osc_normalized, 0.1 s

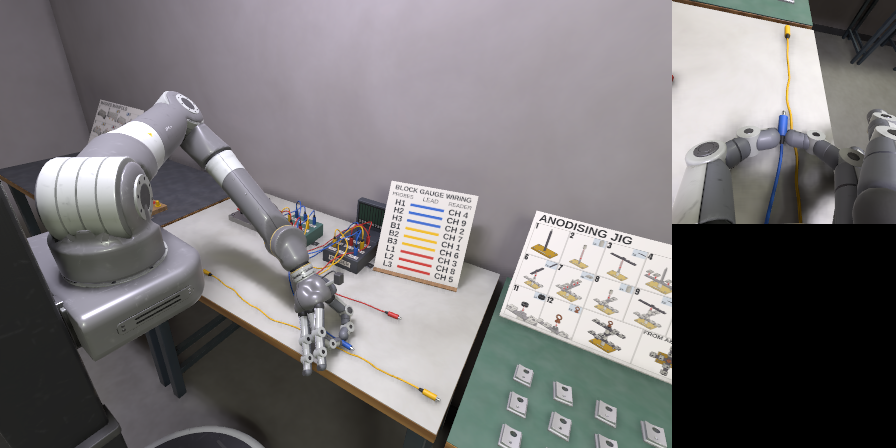R 396 -220 11, -7 -72 -69, -99 -4 14, 5, tips 0 -17 158, 30 112 167, 0 11 161, -30 105 172. Camera -100 -551 667, 70 52 -49, 61 -79 4

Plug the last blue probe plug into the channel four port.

[0.017, 0.035, 0.079, 0.014, -0.001, -0.055, 1.00, 0.000, 0.000, 0.000, 0.000, -0.015, 0.011, 0.000, 0.000, 0.000, 0.000, 0.000, 0.000]
